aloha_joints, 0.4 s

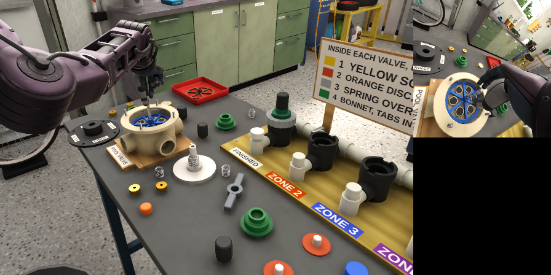R joints 11 53 -22 107 63 -56 -13, 447 -233 147, 0 4 -100, 80 60 3, 28, tips 13 19 104, 20 60 105, 5 60 105, -8 34 53, -18 33 47. Torso joints 820. Base. Camera -13 -812 471, 65 55 -53, 62 -78 -5
[0.185, 0.921, -0.376, 1.861, 1.095, -0.977, -0.229, 0.35, 0.013, 0.019, 0.104, 0.020, 0.060, 0.105, 0.005, 0.060, 0.105, -0.008, 0.034, 0.053, -0.018, 0.033, 0.047, 0.820, 0.000, 0.000, 0.000]

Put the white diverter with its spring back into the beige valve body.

[0.145, 1.049, -0.289, 1.832, 1.276, -0.972, -0.347, 0.35, 0.013, 0.019, 0.105, 0.020, 0.060, 0.105, 0.005, 0.060, 0.106, -0.008, 0.034, 0.054, -0.018, 0.034, 0.049, 0.820, 0.000, 0.000, 0.000]
